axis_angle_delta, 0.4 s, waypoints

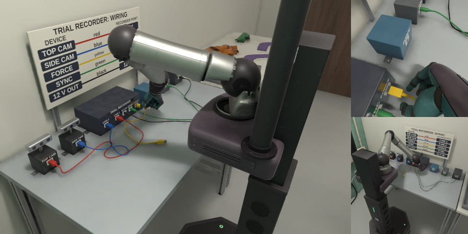R 555 -170 846, 51 32 -79, 0 -93 -38, 13, tips 14 27 124, 15 67 126, 6 44 74, -10 40 66, -21 39 60. Base. Camera -139 718 1502, 42 -73 -54, -85 -52 3

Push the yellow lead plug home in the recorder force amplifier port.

position: 0.0 0.0 0.0; rotation: -0.43 -0.82 -0.39 0.2; gripper: 0.2; thumb: 0.1 0.8 0.1; index: 0.1 -1.0 0.0; middle: 0.0 0.0 0.0; ring: 0.0 0.0 0.0; little: 0.0 0.0 0.0
base: 0.0 0.0 0.0
